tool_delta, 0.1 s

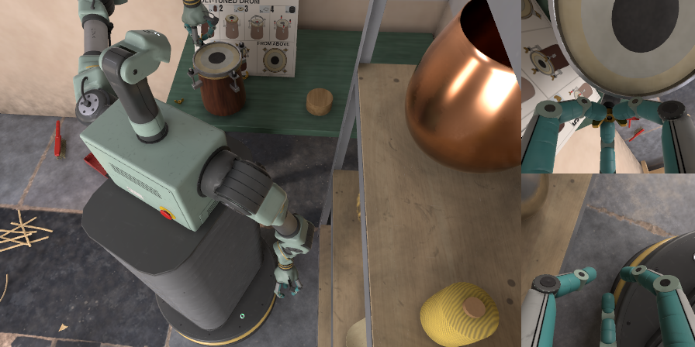R 41 1506 372, 3 91 -42, -95 15 27, 36, tips 0 -26 146, 22 13 147, -22 13 147. L -256 849 1106, 0 100 0, -9 0 -100, 11, tips 0 15 131, 11 -4 130, -12 -8 132. Base. Camera 1839, -4 85 53, 100 4 0

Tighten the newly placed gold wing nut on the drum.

R500500500500500500501t500500501i501500500m500500500 L498501499500500472506t500504500i503498500m497499500 B500500500
